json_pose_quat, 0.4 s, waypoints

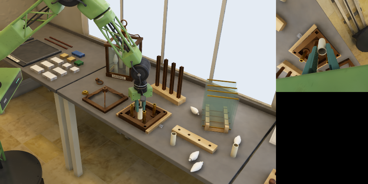R 889 -127 116, 1 0 -100, -93 -37 -1, 25. Base. Camera 838 -1356 1029, 3 84 -54, 100 -2 2
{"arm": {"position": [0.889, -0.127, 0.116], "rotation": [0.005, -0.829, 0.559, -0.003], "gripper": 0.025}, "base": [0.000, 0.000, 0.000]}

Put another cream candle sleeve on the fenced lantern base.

{"arm": {"position": [0.848, -0.071, 0.154], "rotation": [0.005, -0.907, 0.422, 0.000], "gripper": 0.021}}
